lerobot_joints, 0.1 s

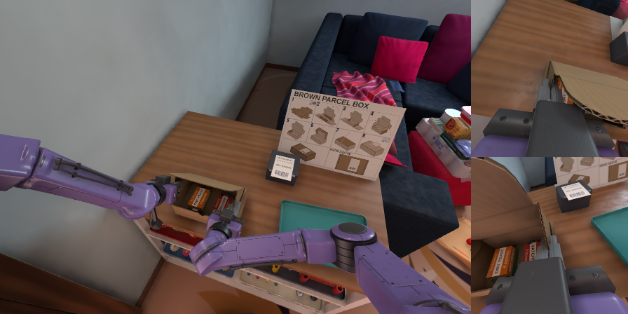R joints 49 12 85 99 -141 -141 162, 474 -18 901, 85 -35 -40, -39 -92 -3, 6. L joints 126 24 15 119 -13 37 -43, 548 177 926, 69 -25 -68, -31 -95 4, 6. Torso joints 814. Base. Head -2 48. Camera 129 -4 1528, 67 -3 -75, -4 -100 0
{"right_j1.pos": 48.5, "right_j2.pos": 11.8, "right_j3.pos": 84.6, "right_j4.pos": 99.4, "right_j5.pos": -140.5, "right_j6.pos": -141.1, "right_j7.pos": 162.2, "right_grip.pos": 6, "left_j1.pos": 125.5, "left_j2.pos": 24.0, "left_j3.pos": 15.1, "left_j4.pos": 118.6, "left_j5.pos": -13.3, "left_j6.pos": 36.8, "left_j7.pos": -42.7, "left_grip.pos": 7, "t1.pos": 814.4, "forward.pos": 0.0, "left.pos": 0.0, "turn_left.pos": 0.0, "pan.pos": -2.5, "tilt.pos": 48.2}

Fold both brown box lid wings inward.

{"right_j1.pos": 48.4, "right_j2.pos": 11.8, "right_j3.pos": 84.7, "right_j4.pos": 99.3, "right_j5.pos": -140.6, "right_j6.pos": -141.3, "right_j7.pos": 162.3, "right_grip.pos": 0, "left_j1.pos": 125.9, "left_j2.pos": 24.0, "left_j3.pos": 14.9, "left_j4.pos": 118.6, "left_j5.pos": -13.5, "left_j6.pos": 36.0, "left_j7.pos": -42.9, "left_grip.pos": 0, "t1.pos": 814.3, "forward.pos": 0.0, "left.pos": 0.0, "turn_left.pos": 0.0, "pan.pos": -2.6, "tilt.pos": 48.1}
